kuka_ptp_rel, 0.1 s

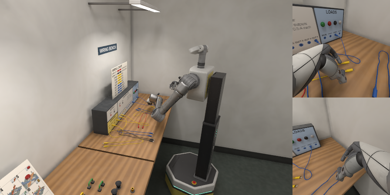R joints -20 59 -5 136 22 -52 92, 482 -398 183, 35 49 -80, 82 -58 0, 12, tips 16 31 123, 18 71 124, 7 47 80, -11 43 71. L joints 29 24 -58 105 21 -49 73, 559 -79 65, -14 -58 -80, -97 22 1, 12, tips 16 -31 122, 18 -71 123, 7 -47 80, -11 -43 71. Torso joints 804. Base. Camera -338 1660 932, 46 -81 -37, -86 -50 2

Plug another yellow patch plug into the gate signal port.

R: PTP_REL {A1 -0.03, A2 0.01, A3 0.03, A4 -0.05, A5 0.04, A6 0.08, A7 -0.03}
R: GRIP(12.3)
L: PTP_REL {A1 -0.32, A2 -0.37, A3 -0.18, A4 -1.00, A5 -0.30, A6 0.84, A7 -0.46}
